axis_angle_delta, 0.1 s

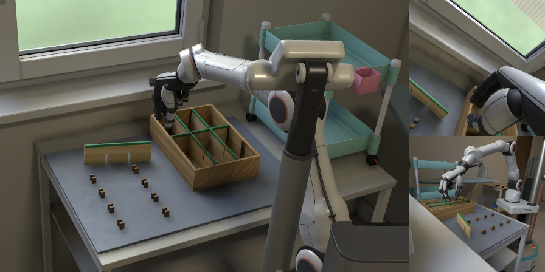R 721 331 884, 2 2 -100, 96 28 3, 24, tips 21 44 176, 33 89 178, 9 89 178, -14 57 93, -30 55 85. Base. Camera -988 449 1945, 83 -12 -54, -8 -99 9

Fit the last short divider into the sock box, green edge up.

position: -1.4 5.0 0.0; rotation: -0.05 0.24 -0.97 3.1; thumb: 0.0 0.0 0.0; index: 0.0 0.0 0.0; middle: 0.0 0.0 0.0; ring: 0.0 0.0 0.0; little: 0.0 0.0 0.0
base: 0.0 0.0 0.0
